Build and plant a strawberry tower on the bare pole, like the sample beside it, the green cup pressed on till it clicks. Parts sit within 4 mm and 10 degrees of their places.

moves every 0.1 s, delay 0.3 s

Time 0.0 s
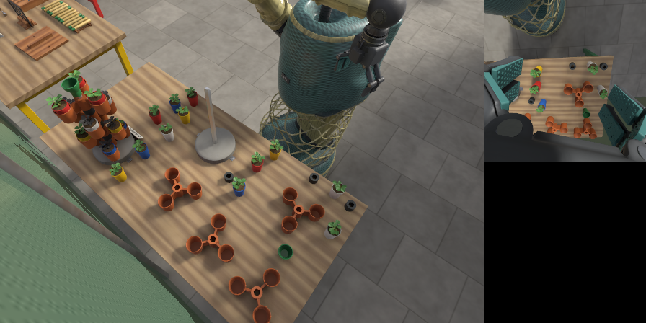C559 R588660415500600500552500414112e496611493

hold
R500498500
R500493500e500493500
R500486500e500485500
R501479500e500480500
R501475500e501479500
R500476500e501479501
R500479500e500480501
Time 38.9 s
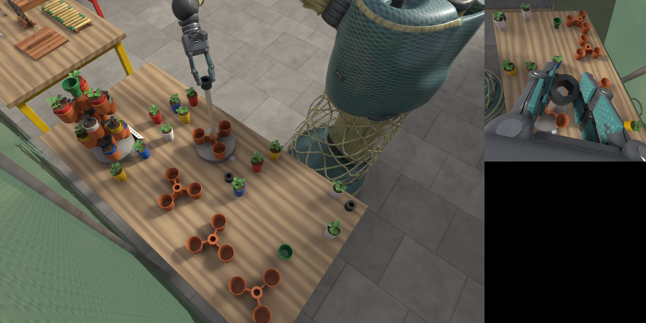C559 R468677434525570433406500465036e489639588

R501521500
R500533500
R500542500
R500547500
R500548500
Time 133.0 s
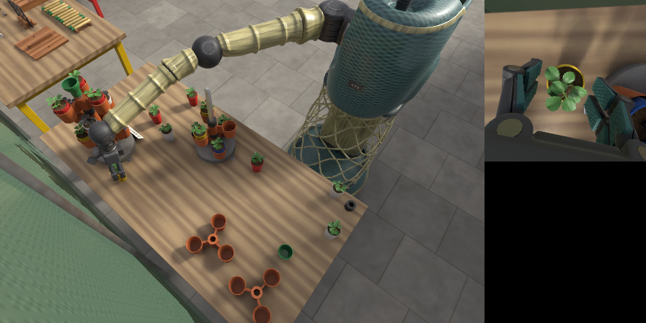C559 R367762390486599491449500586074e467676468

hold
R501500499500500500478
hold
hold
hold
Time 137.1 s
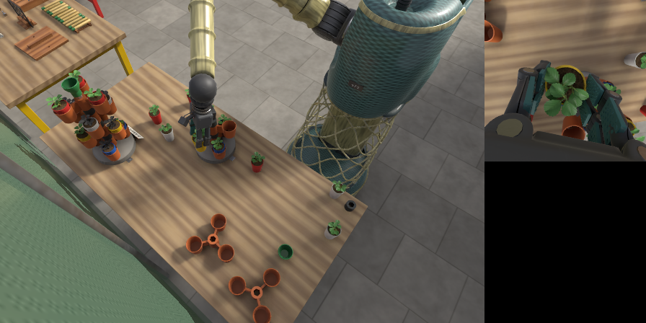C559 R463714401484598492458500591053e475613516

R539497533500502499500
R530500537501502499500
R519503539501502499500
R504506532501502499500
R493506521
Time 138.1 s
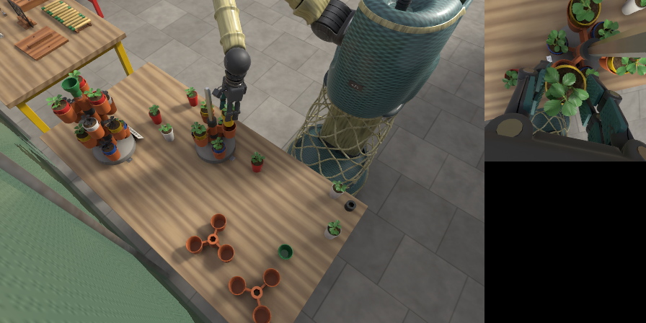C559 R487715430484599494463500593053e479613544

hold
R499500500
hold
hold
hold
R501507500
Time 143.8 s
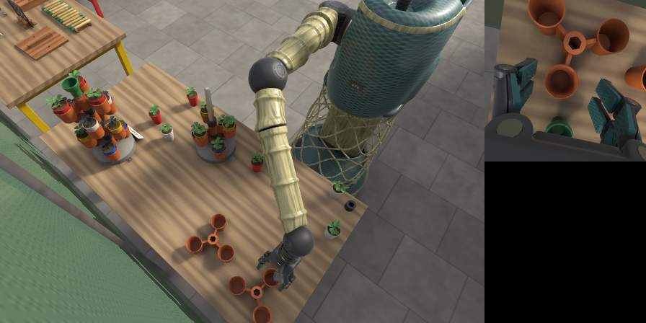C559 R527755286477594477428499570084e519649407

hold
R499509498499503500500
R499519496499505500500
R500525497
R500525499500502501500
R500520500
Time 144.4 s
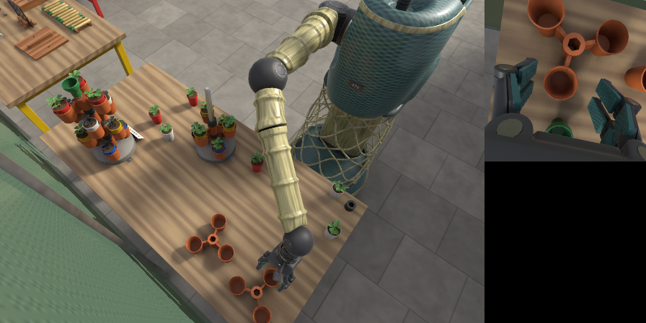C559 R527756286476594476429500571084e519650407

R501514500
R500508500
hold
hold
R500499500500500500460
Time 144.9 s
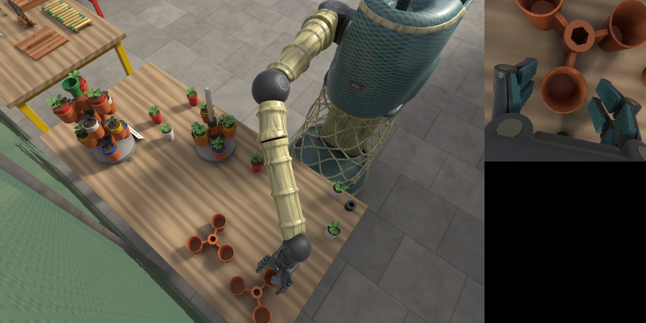C559 R527768285474594477432500573084e522658404

R500500500500500500460
R500500500500500500460
R500500500500500500460
R500500500500500500490
R500500500500500500490
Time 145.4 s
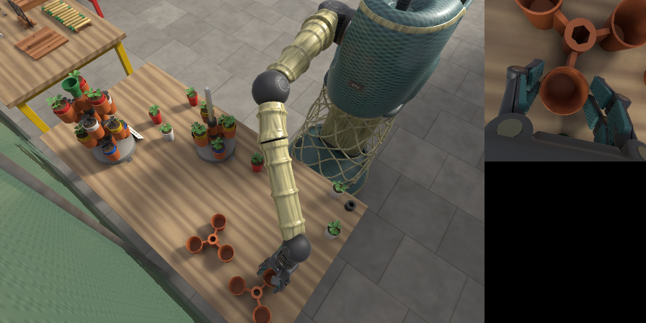C559 R527769285474594477432500573058e522658404

R500500500500500500490
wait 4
R501488500
R500476502500501500500
R499466508499505500500
R499462516499510500500
R497462525500514500500
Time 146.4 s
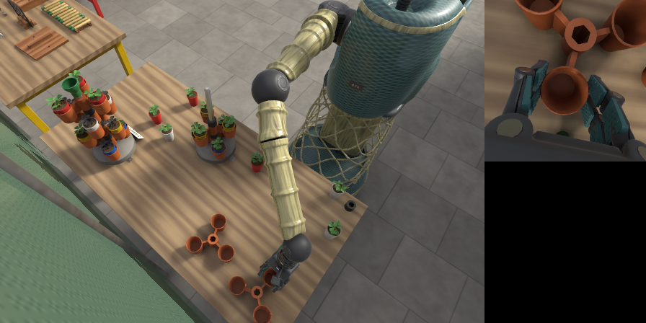C559 R527766285474594477432500574058e522657404

R494466533501516500500e494459517
R493472539501517500500
R493478541501517500500
R495487536501514500500
R497494526500511500500
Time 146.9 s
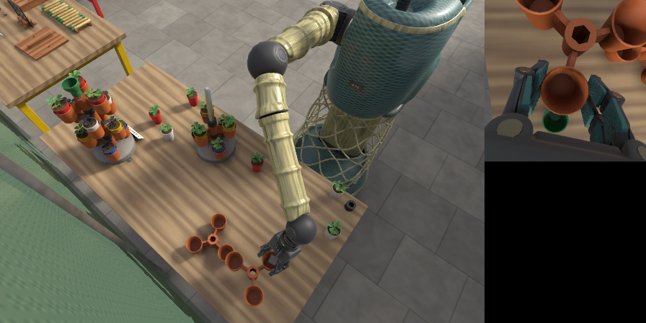C559 R525747298470594482451501587058e518638411

R498498514500506500500
R499499505501502500500
hold
hold
B500500499
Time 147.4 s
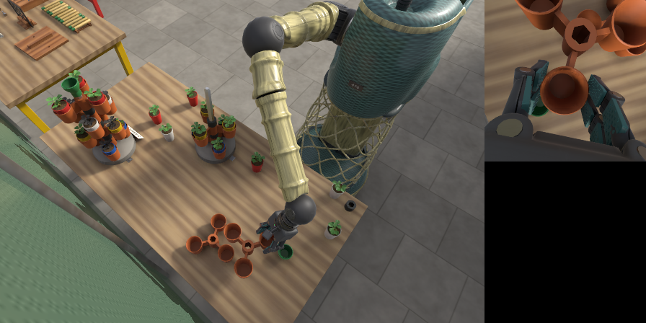C559 R523742312467594489469501595058e515626419

B500500489
B500500472
R498499501 B500500456
R498499502 B500500448
R499499502 B500500448
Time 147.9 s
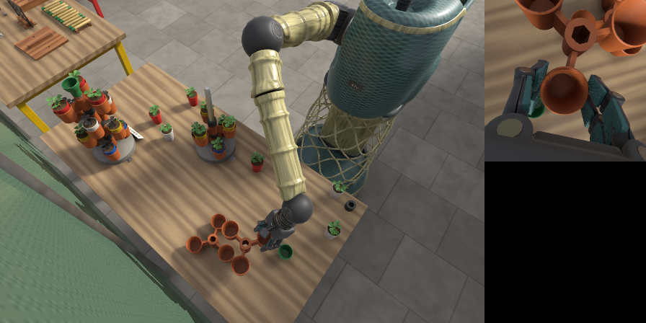C559 R518742315467594491472500596058e514626420

B500500457
R501499499 B500500473
R502500498
R503500497
hold
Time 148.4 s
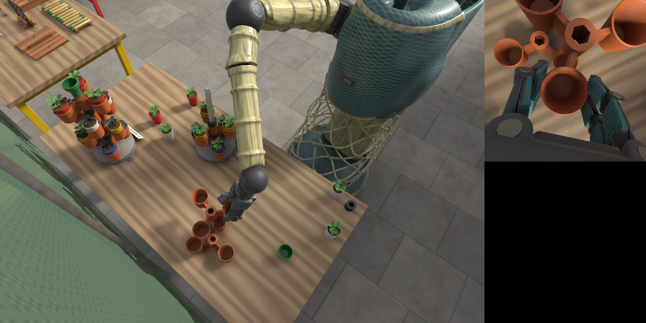C559 R488742341466594496489500599058e502626445

hold
R499499501
hold
hold
hold
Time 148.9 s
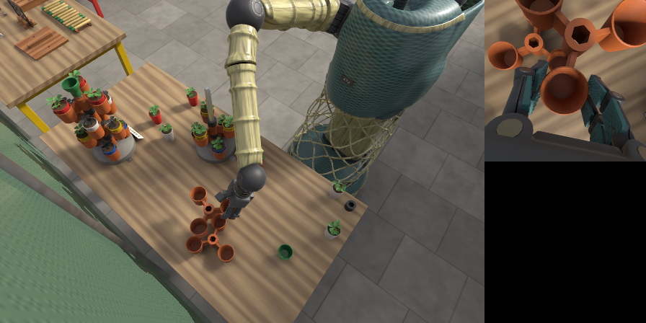C559 R488742341466594496490500599058e502626447

hold
R498490506500504501500
R495478512500508501500
R493466518500512501500
R491460522500515501500
R489457524500516501500
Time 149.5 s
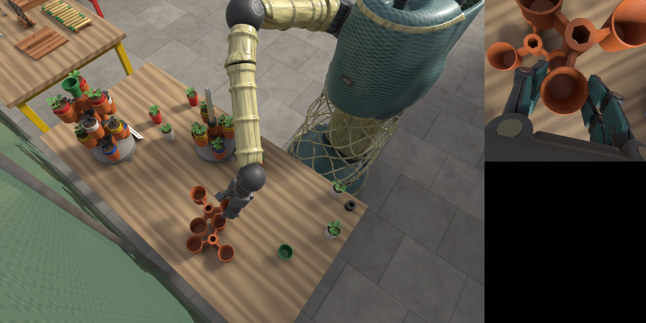C559 R487741342465594497492500600058e502625447

R489457526501517501500
R487456527501517501500
R487456527501517501500
R486457528501518501500
R485459528501518500500
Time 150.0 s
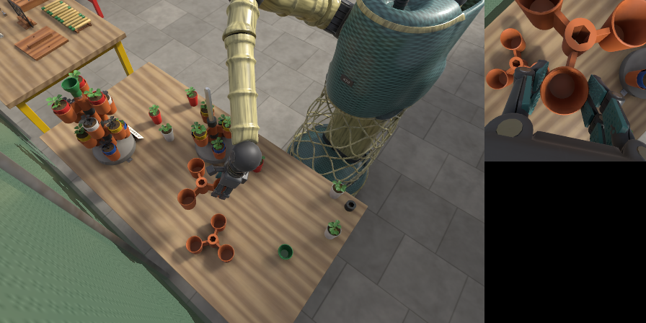C559 R482719354464593507520501598058e503611458

R483460529501517500500
R482461530501517500500
R483460530500517501500
R483459528500517501500
R484458527501517500500
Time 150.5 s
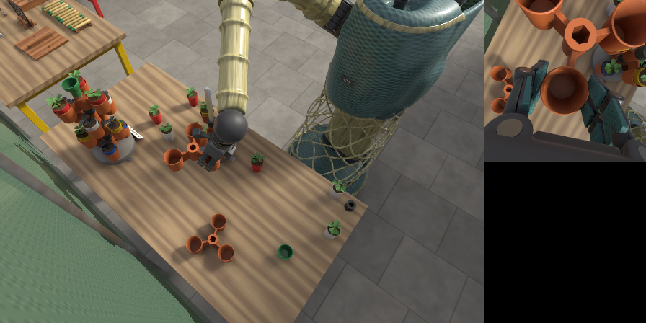C559 R474697369468593519551500586058e504598470

R484459528501517500500
R484465531501517500500
R484472535500517500500
R484484539499517499500
R485494540499516499500
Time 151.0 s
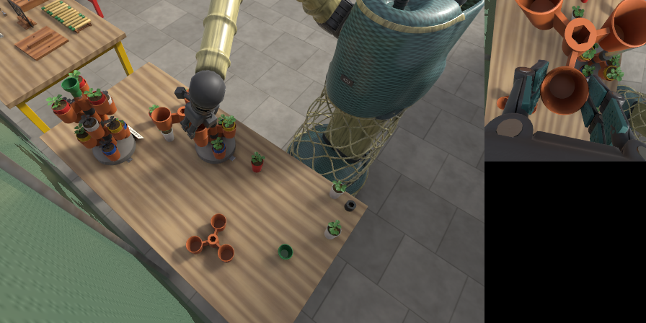C559 R464675385475593528576501565058e506589483

R489502533499512499500
R493504523499508499500
R497503512500504500500
hold
hold
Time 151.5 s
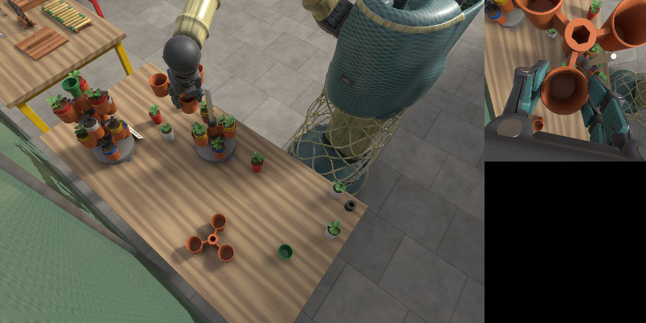C559 R456667405486594531592500540058e504586498

hold
R511499504501501500500
R522500508501501499500
R529500511
R531500512500500499500
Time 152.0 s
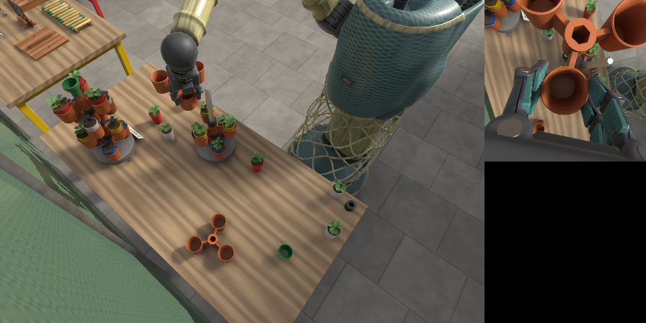C559 R455668409487594531593500537058e503585501

R529502511
R524504509
R517506506501500499500
R510508503
R504509501
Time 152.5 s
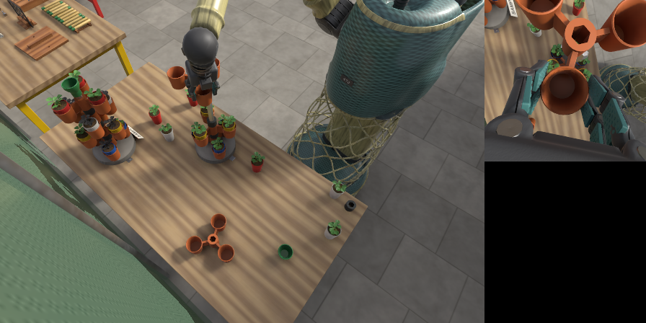C559 R470669414488594532593499536058e507580508

R501510500
R501510500
R501511500
R500514500
R500518499e492508498
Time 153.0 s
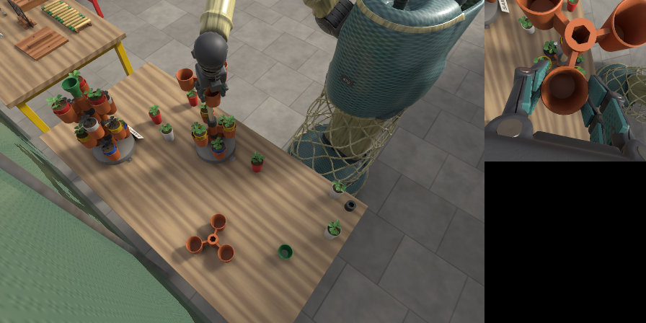C559 R474674416489594532593498536058e507580509

R500520499
R500521500
R501523500
R501525500500500500500
R501529500
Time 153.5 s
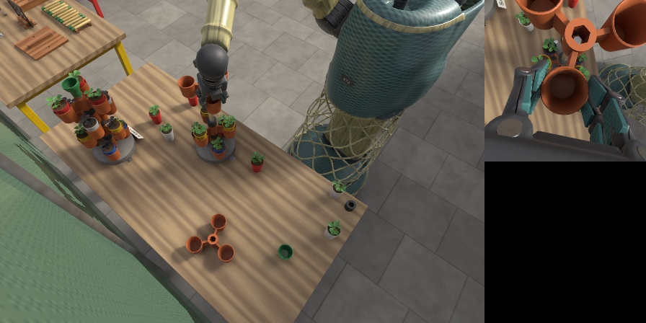C559 R474683416489594532593498536058e504583507

R500532499
R500533499
R501533500
R501531500
R500529500
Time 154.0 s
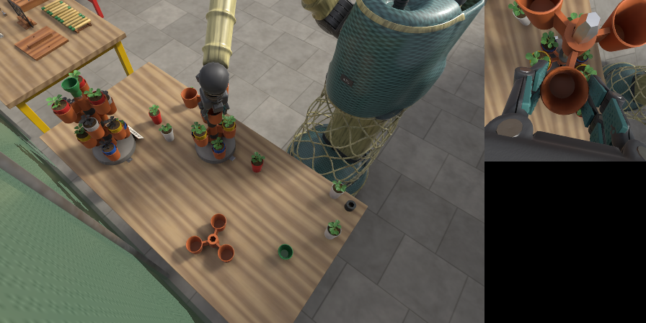C559 R474698416490594532593498536058e500588503

R500523500
R500516500
R501507500
R501501500500500500518
hold
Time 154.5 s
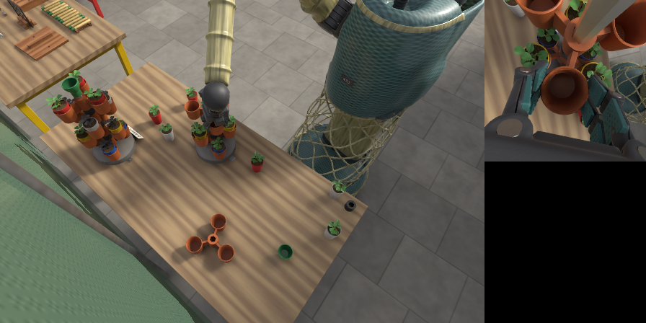C559 R474715416490594532593498536058e496594497

hold
R500500499
hold
hold
hold
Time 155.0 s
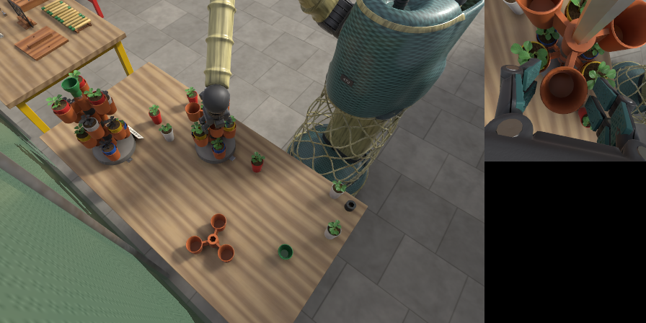C559 R475717416490594532593498536076e496595496

hold
R500488500499500501500
R503478499499499502500e506490510
R516477494498495501500
R529484487497491499500
R539493481496488498500
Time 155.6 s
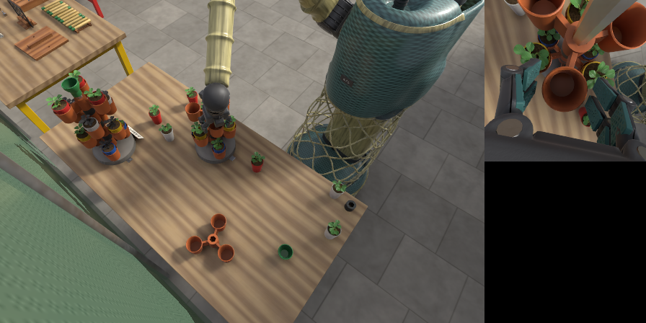C559 R474714416489594532593499536076e496594497

R544500480495486498497
R547504480495485497500
R548507480496484496500
R548511481496484496500
R548513483495484496500e499505487
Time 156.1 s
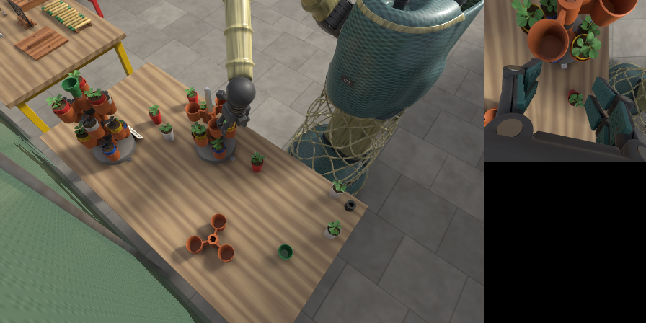C559 R493709408485596522584501555073e501589498

R548513484496484496500e498507486
R548514484496484495500
R548516484496484495500
R548516484497484495500
R547516483497484494500
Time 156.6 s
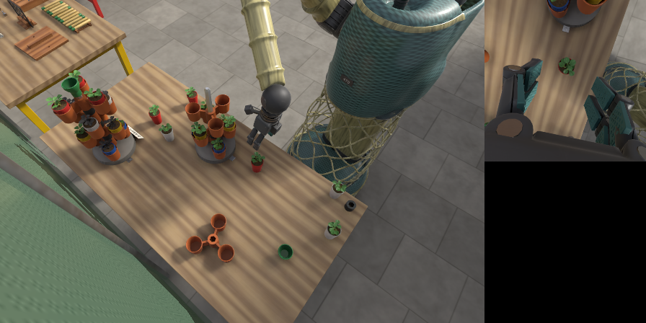C559 R520715398487599510563500578073e503590490

R547516483497484494500
R546516482497484494500
R546517482498484494500
R546518482498484494500
R546519482498484494500
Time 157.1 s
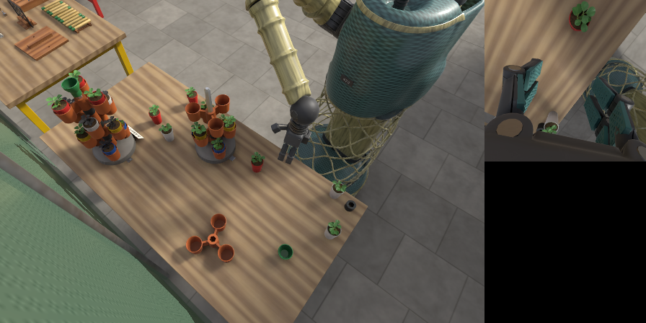C559 R546724389494600502537500593073e504595476

R546521483499484494500
R546522484499484494500
R546522485499484493500e502533467
R544522486500484493500
R543523486500485494500
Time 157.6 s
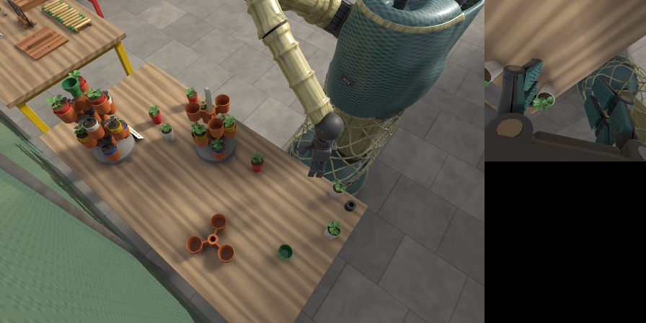C559 R572734380505600500506500600073e506606458

R541522487500486495500
R533517490500489496500
R522512494500492497500
R511506497500496498500
R504501499500499499500
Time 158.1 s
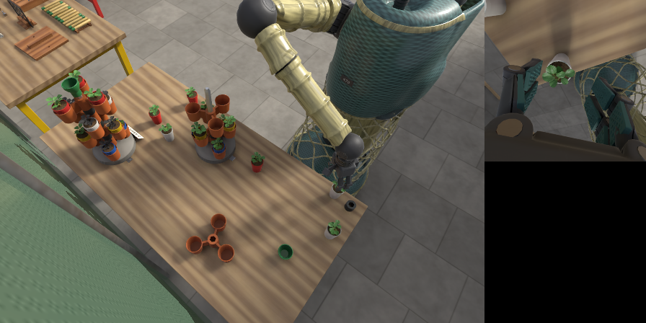C559 R596746373515599504478500597073e510623440

hold
hold
R498511500
R497523500
R498528500
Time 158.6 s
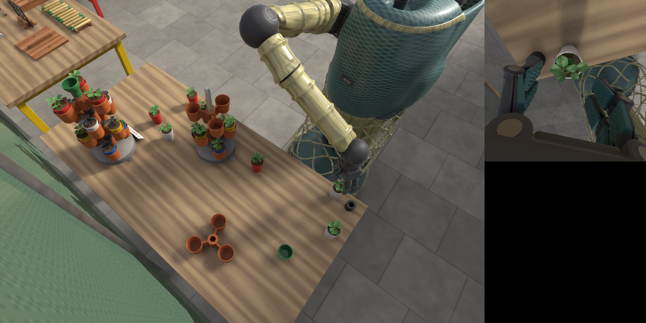C559 R600748372517598505472500596073e512628435

R499527500
R500522500
R500517500
R500509500
hold
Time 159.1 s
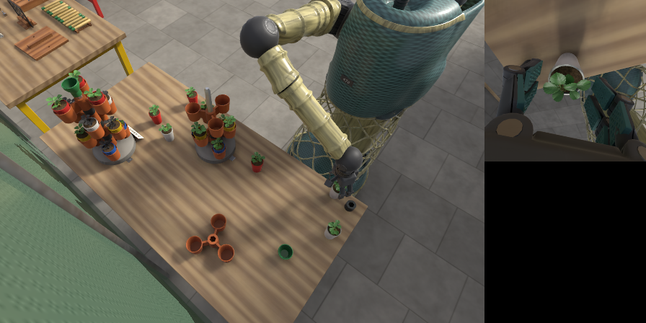C559 R599761371517598505472500596073e513634432

hold
R500500500500500500479
R500500500
hold
hold
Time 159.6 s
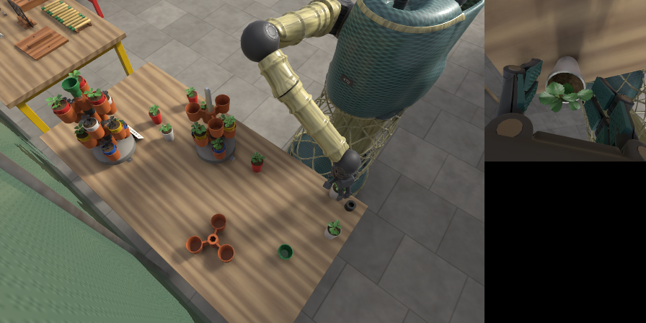C559 R599764371517598505472500596073e513636430

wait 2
R500498500
R500491500
R500483500
R501476500
R501473501
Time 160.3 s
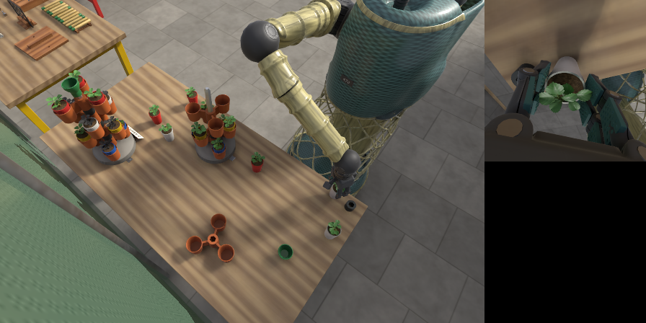C559 R599764371517598505472500596052e513636431

R500475501
R500479500
R500488500
R500496499
hold
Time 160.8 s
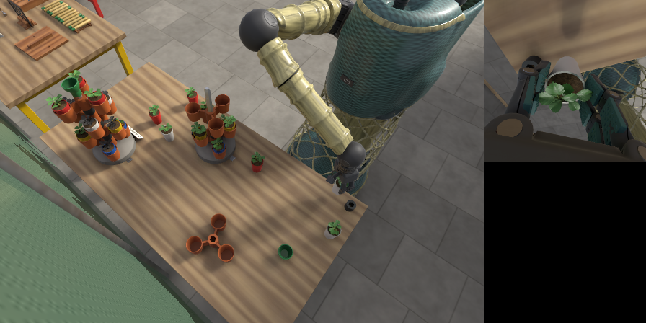C559 R599752372517598504472500596052e512629435

hold
hold
R490495501
R477489501500499500500
R464484502
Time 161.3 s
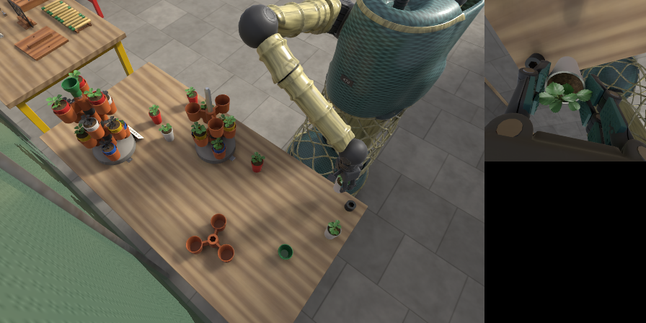C559 R599748371517598505472500596052e512628436

R457481503500499499500
R453479503500498499500
R452479504
R452479504501498499500
R452478504
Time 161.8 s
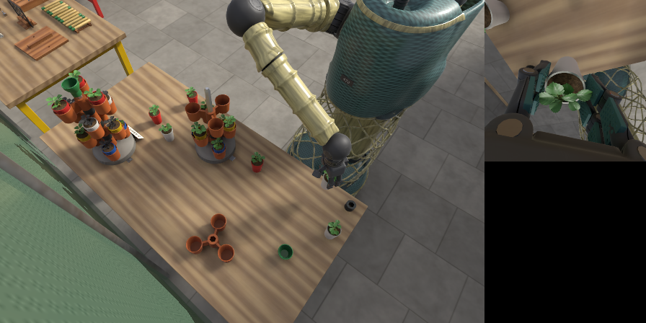C559 R582741372518598505471501596052e502626446

R452479505501498500500
R453479506500498500500
R453478506500498500500
R453478507501498500500e485502531
R453478508501498499500e486503530
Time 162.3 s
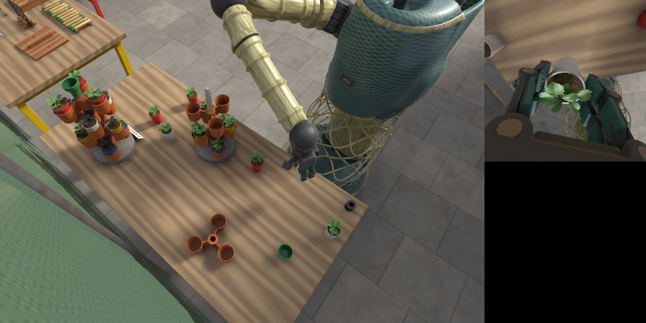C559 R558730374519598506467500595052e490625466

R453478509e488500530
R454477511501498500500
R455477514501498500500
R457478518501498499500
R458478521501498499500
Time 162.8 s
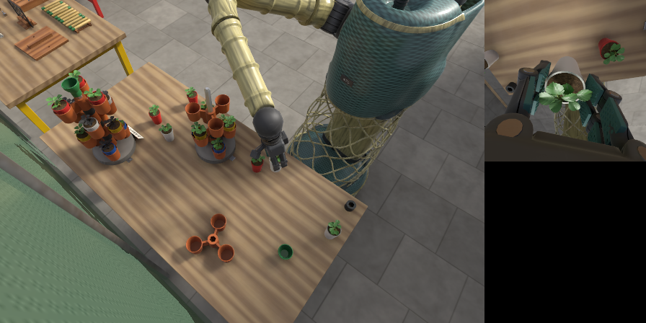C559 R528717379521598507464501593052e481626483

R457479522500497499500
R456480520500497500500
R455482518501498500500
R454483516501498500500e496503519
R452484514e496504517
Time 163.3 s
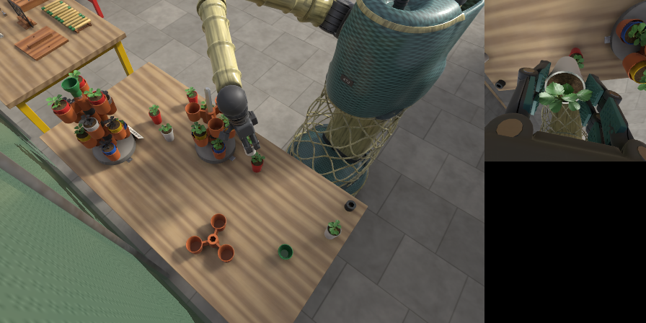C559 R504705390522597509460501591052e477625501

R451485514500498501500e497503513
R452487514500498502500e498502512
R453488516500498502500
R456490523500496502500
R460493531500495502500
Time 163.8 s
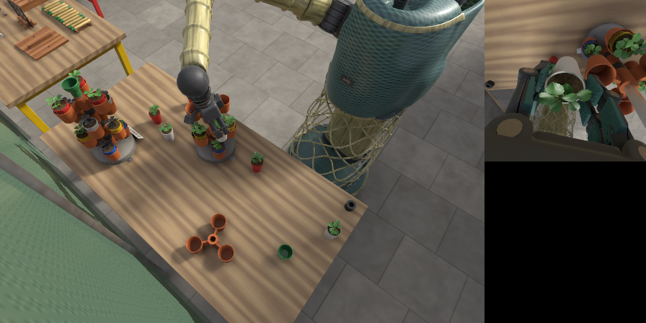C559 R477695398522597510456501590052e475626512

R467496538499495503500
R474499544499494503500
R482501547499493502500
R488503545499493502500e500509543
R493504537500495502500
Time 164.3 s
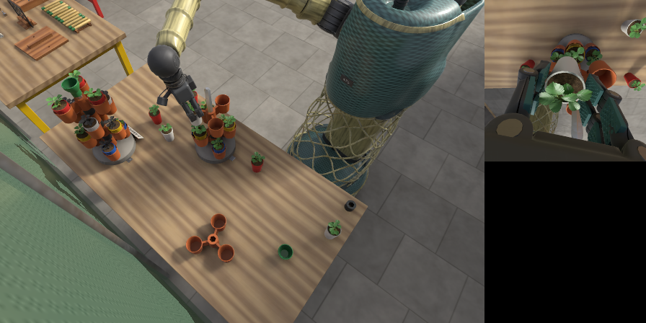C559 R455692415518598510449501586052e473628524

R497503526500496501500
R500501512
hold
hold
R501507499
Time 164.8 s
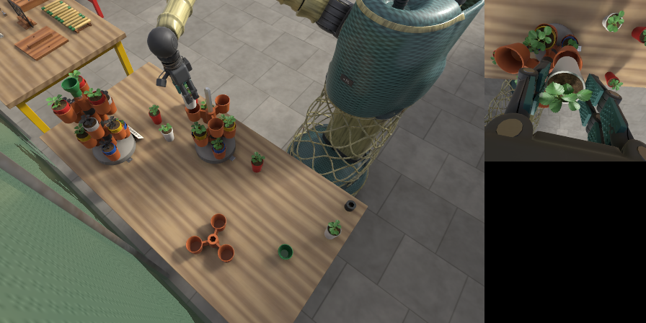C559 R450694435514599509441501580052e474631545

R502515499
R502521499501500500500
R501524499
R501524499
R501523499
